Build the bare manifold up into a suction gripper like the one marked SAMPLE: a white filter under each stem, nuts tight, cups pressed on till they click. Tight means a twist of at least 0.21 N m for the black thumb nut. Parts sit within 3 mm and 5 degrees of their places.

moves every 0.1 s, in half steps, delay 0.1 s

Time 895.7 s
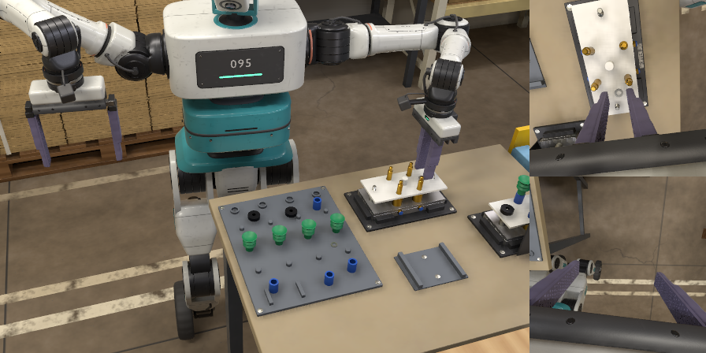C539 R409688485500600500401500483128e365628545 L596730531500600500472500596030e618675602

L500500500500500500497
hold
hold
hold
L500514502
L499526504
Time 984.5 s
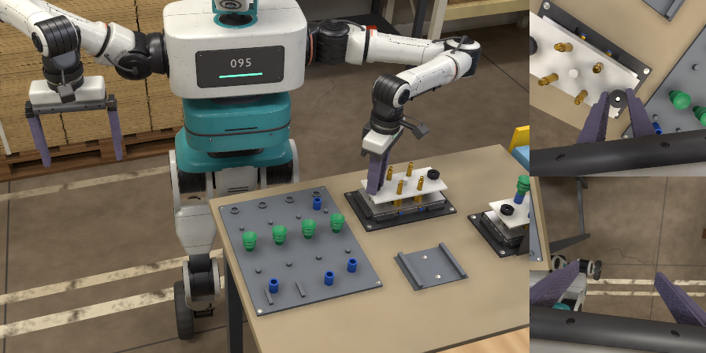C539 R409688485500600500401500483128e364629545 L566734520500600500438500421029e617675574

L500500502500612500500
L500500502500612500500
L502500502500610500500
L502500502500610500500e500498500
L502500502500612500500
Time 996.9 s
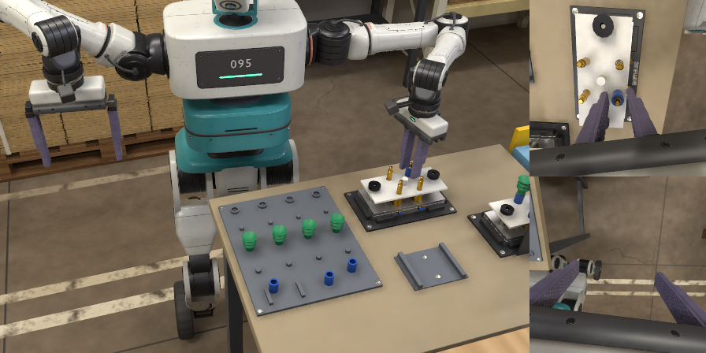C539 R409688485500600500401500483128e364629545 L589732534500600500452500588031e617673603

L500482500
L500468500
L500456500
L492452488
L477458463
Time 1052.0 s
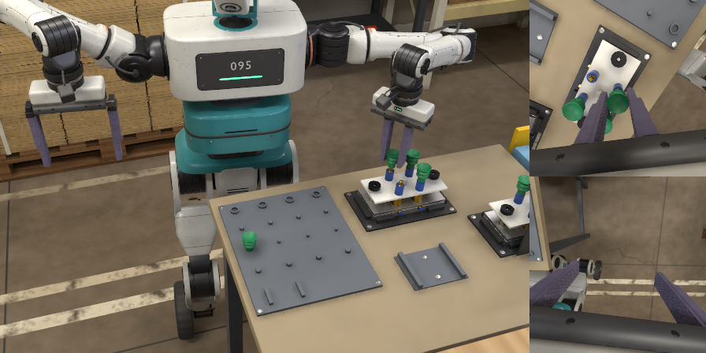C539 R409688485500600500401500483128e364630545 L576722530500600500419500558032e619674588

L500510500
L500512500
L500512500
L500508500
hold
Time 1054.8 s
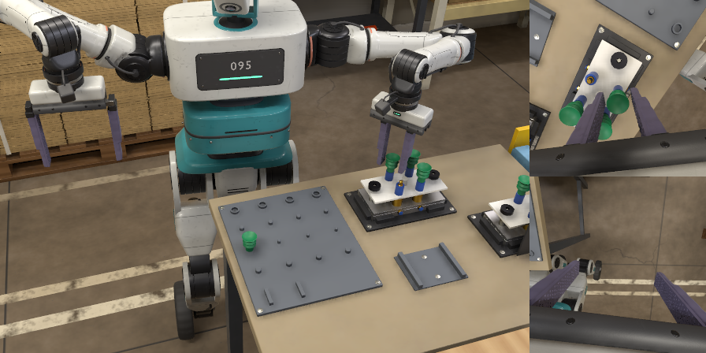C539 R409688485500600500401500483128e364630545 L576725530500600500419500558045e619675589

L500494500
L500476500
L498460500
L496450499
L482454490
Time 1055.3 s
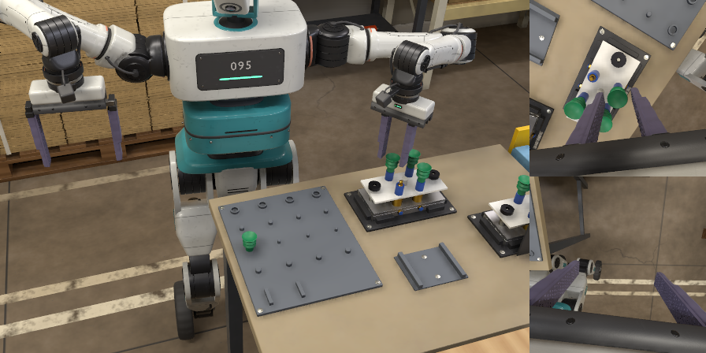C539 R409688485500600500401500483128e364630545 L575717530500600500419500558045e619674587

L451474472
L423496456
L410514449
L408524451
L406528451e457492400
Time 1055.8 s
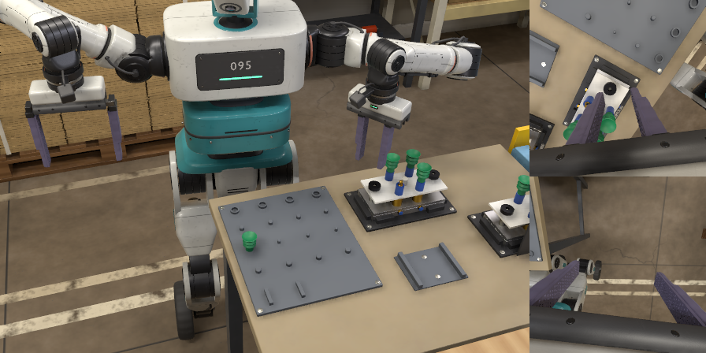C539 R409688485500600500401500483128e364630545 L558716520500600500419500558045e615673566

L406528449e453482409
L407526447e448486414
L406528449e441498417
L408528449e431506419
L408528449e427504426
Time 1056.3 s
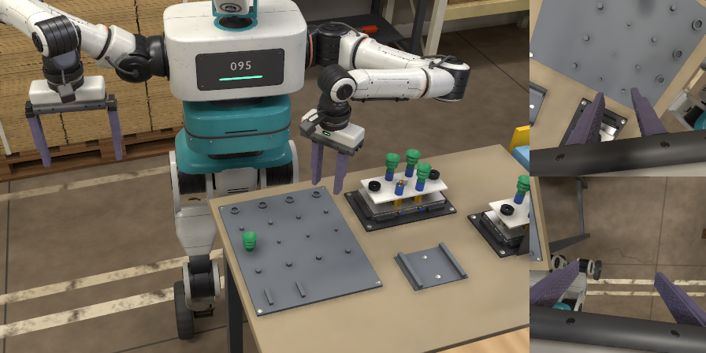C539 R409688485500600500401500483128e365630545 L533723506501600501419500558045e601671540

L406528449
L407526447
L407528447
L410528449
L414526450498498502500
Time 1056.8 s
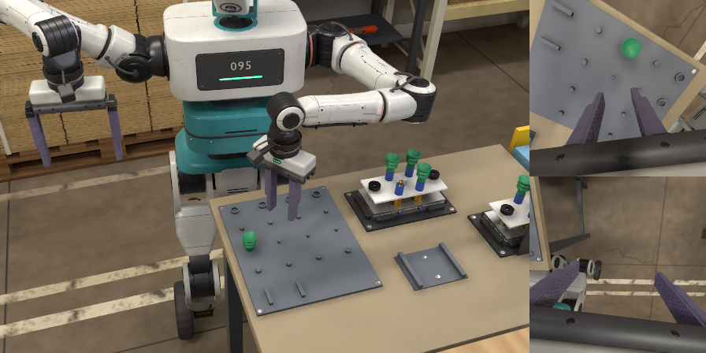C539 R409688485500600500401500483128e365630545 L508731492501600501419500558045e578673522

L425522456
L445516467
L467510479
L486504489
hold
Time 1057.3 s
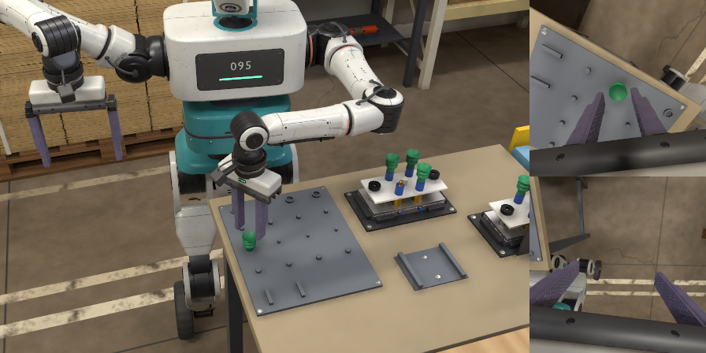C539 R409688485500600500401500483128e365630545 L492735484500600500418500558045e560674514

hold
hold
hold
Re496492499 L502516500
L502532500
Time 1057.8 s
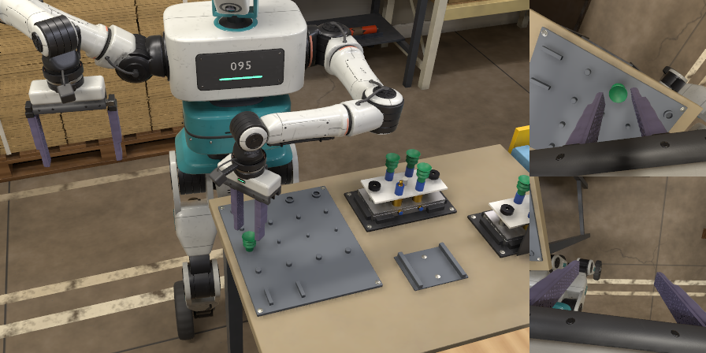C539 R409688485500600500401500483128e364630545 L492735483500600500418500558045e560674514

L500542500
L500544500
L500532500
L500518500
hold
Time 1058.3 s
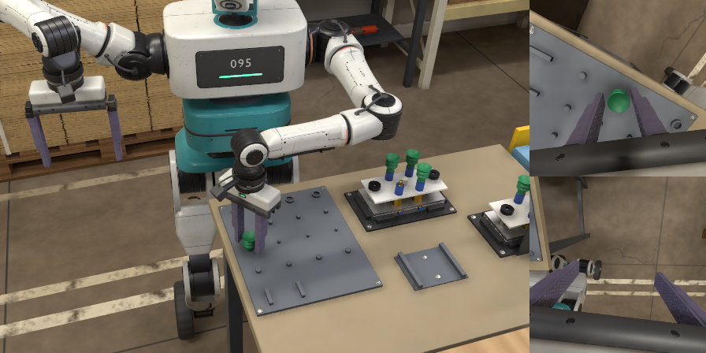C539 R409688485500600500401500483128e364629545 L492745484500600500418500558045e561679514

hold
L500500500500500500460
L500500500500500500460
L500500500500500500460
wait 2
L500500500500500500490
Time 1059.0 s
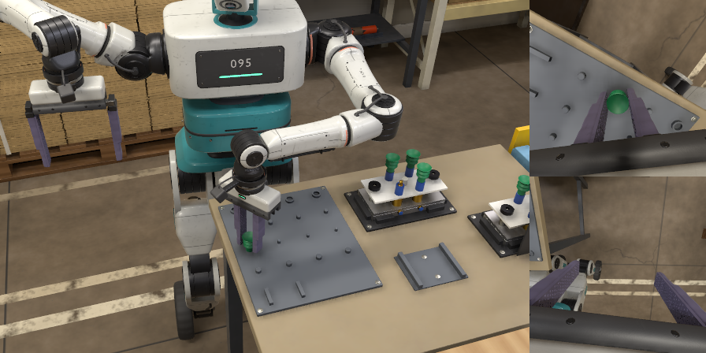C539 R409688485500600500401500483128e364629545 L492746484500600500418500558032e561679515

L500500500500500500490
L500500500500500500490
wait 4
L500484500
L507468504
L536464513
L568468526
L589472532
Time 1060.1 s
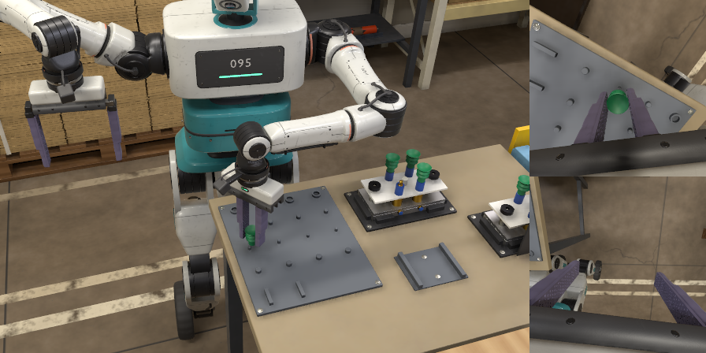C539 R409688485500600500401500483128e364629545 L495740485500600499418500558032e564676515

L597474538
L598474538
L600476538
L603476537
L601474536
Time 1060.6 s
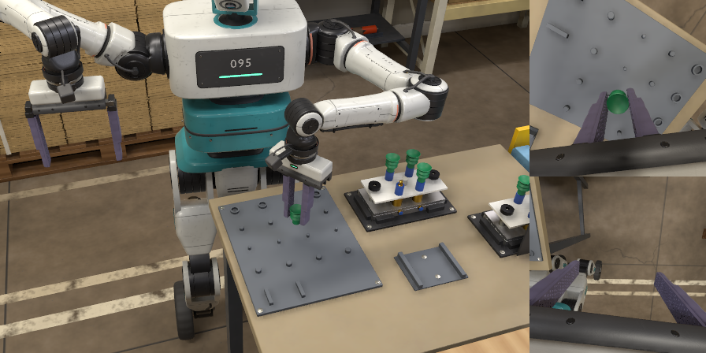C539 R409688485500600500401500483128e364629545 L521733495500600499418500558032e589674528

L600474538502498498500
L600474538
L600476538
L601476536
L601474536
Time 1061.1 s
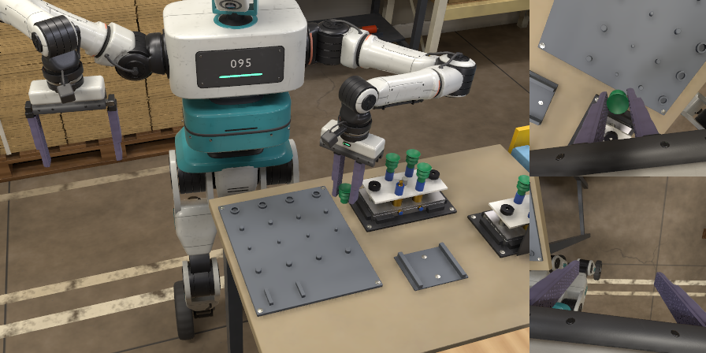C539 R409688485500600500401500483128e364629545 L551726506500600499418500557032e611672555

L599474536
L595476535
L587480532
L562492525
L538504514
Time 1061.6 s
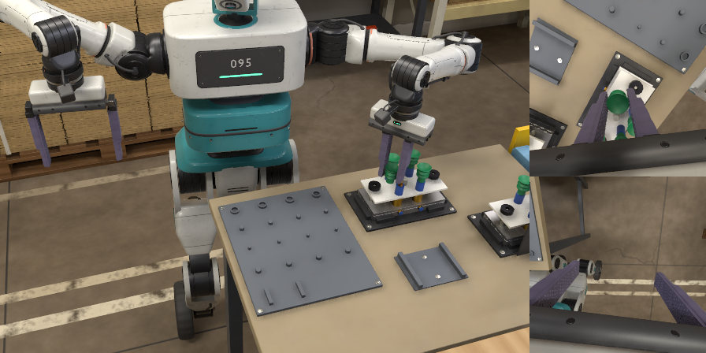C539 R409688485500600500401500483128e364629545 L575720515500600500418500557032e617672574

L517506505500498498500
hold
hold
hold
L500504500
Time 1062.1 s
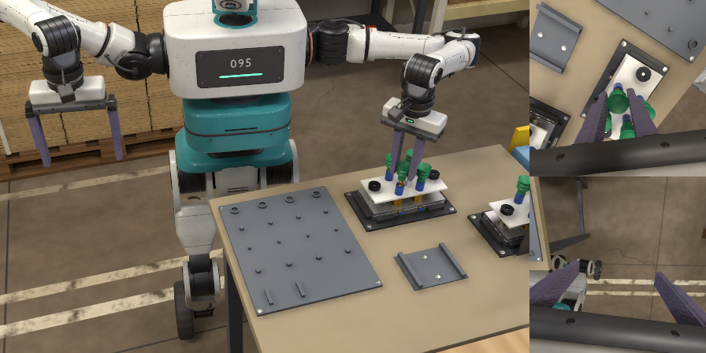C539 R409688485500600500401500483128e364629545 L580720517500600500417500556032e618672578

L500508500
L500510500
L500510500
L500510500
L500510500
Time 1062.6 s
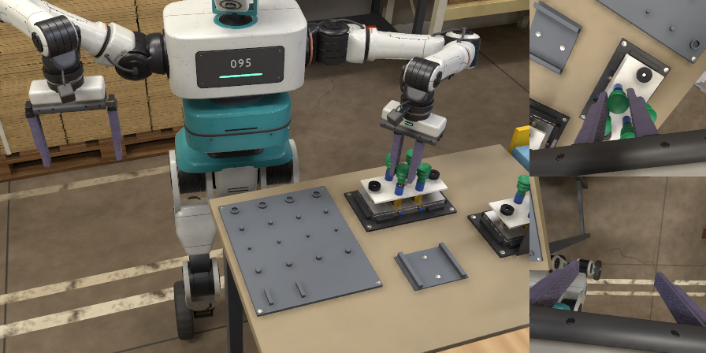C539 R409688485500600500401500483128e364629545 L580722517500600500417500556032e618673579

L500512500
L500512500
L500508500
hold
hold
L500506500
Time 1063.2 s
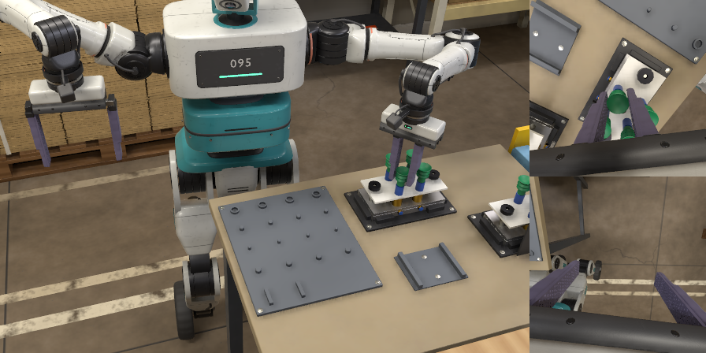C539 R409688485500600500401500483128e364629545 L580724517501600500417501556032e618673579

L500508500
L500512500
L500516500
L500518500
L500520500
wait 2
L500510498
L500504500
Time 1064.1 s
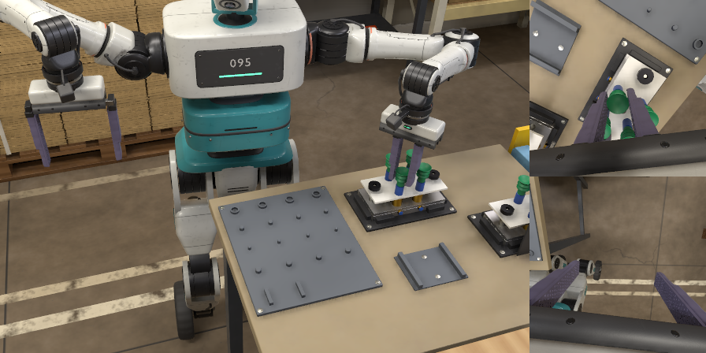C539 R409688486500600500401500483128e364629545 L580725517501600499417501556032e618673579

L500500500
L500496500
hold
hold
L500500500
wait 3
L500500500500500500513
hold
hold
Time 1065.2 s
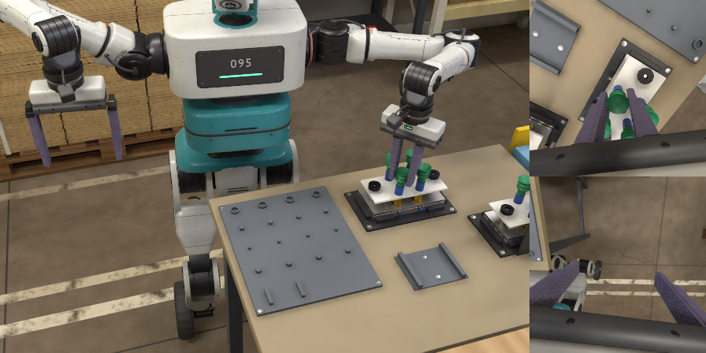C539 R409688485500600500401500483128e364629545 L580725517500600500417500556032e618673580

hold
hold
hold
L500494500
L500476500
L498456500
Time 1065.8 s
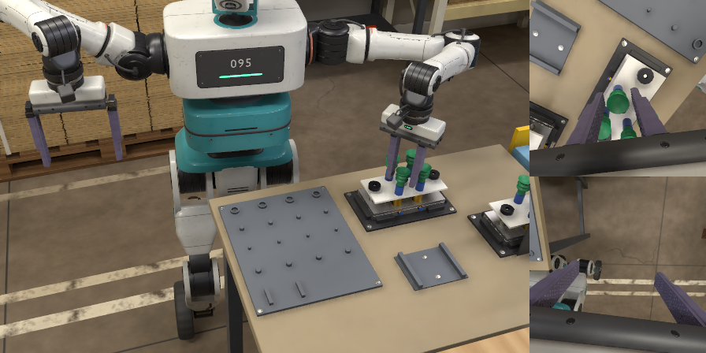C539 R409688485500600500401500483128e364629545 L580724517500600500417500556045e618673579

L498440500
L489430494502500500506
L463428482
L436436471500500500514e478464426
L418452463e470442427
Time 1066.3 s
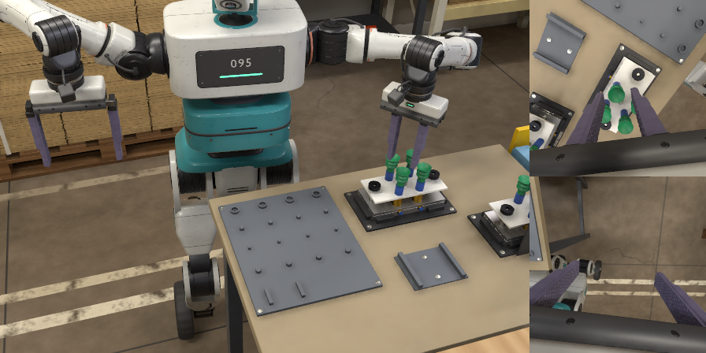C539 R410688485500600500401500483128e364629545 L576708515500600500417500556049e616670571

L408466461500500500508e463430431
L410472462e458434436
L423476466500500500503e458448445
L444482475e467466461
L466490485
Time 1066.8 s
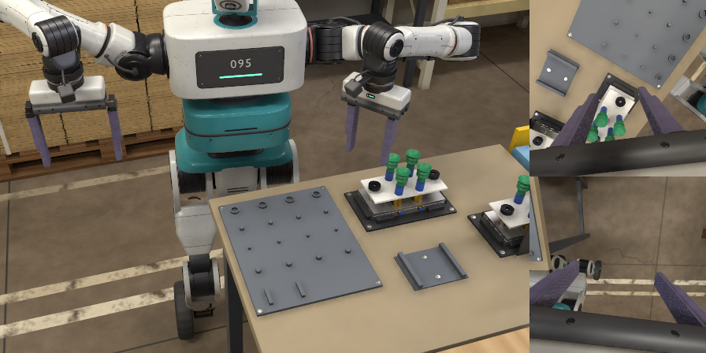C539 R409688485500600500401500483128e364629545 L553698505501600500417500556070e606653553

L485496493
hold
hold
hold
hold
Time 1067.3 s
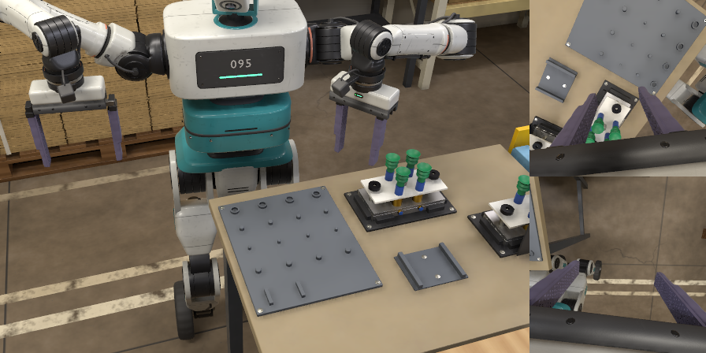C539 R409688485500600500401500483128e364629545 L549696503500600500417500556070e603651549

hold
hold
hold
hold
hold
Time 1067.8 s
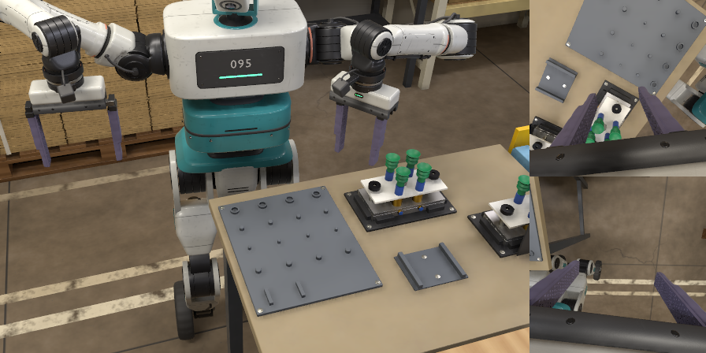C539 R409688485500600500401500483128e364629545 L549696503500600500417500556070e603651549

done
